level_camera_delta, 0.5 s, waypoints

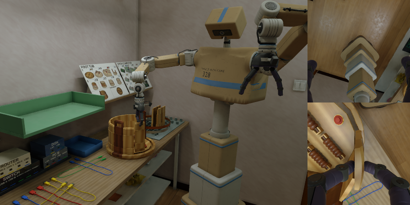R -81 480 1382, 1 100 -2, 42 -3 -91, 7, tips 0 -11 145, 0 12 146. L 420 156 856, 0 100 0, -100 0 5, 126, tips 0 75 146, 0 -74 147. Base. Camera 716, 1 24 97, 100 -2 0

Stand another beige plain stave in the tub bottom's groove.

R495508501499502501493t500529483i500456468 L500500501500500500500 B500500500
